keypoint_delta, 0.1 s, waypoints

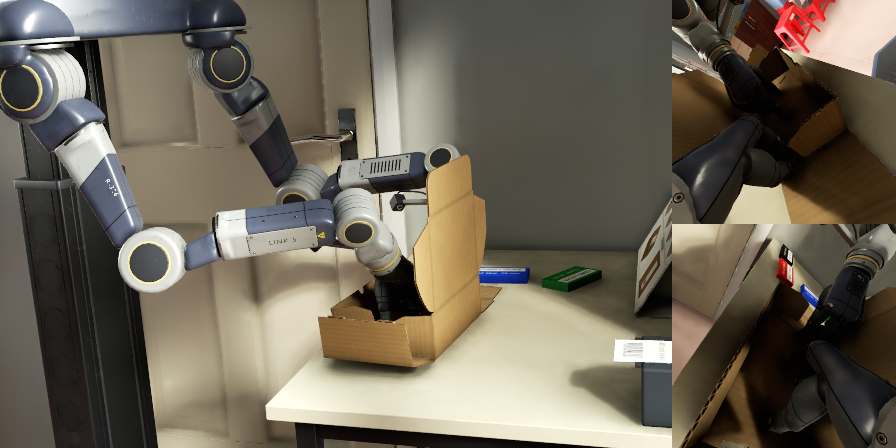R 75 481 1384, 8 100 -5, 55 0 84, 51, tips 15 2 125, 14 92 125, 6 44 74, -10 40 66, -21 39 60. L 162 464 1498, 22 97 -12, 46 0 89, 0, tips 20 -46 122, 22 -61 128, 3 -55 125, -10 -40 66, -22 -39 60. Base. Camera 498, -2 21 98, 100 7 0

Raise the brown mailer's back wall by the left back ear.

R499517496508500514492499491t500508500i500493501m500500500r501500500l501500500 L505506500501501507498501499t497489495i500502501m501514494r500500501l501500500 B500500500
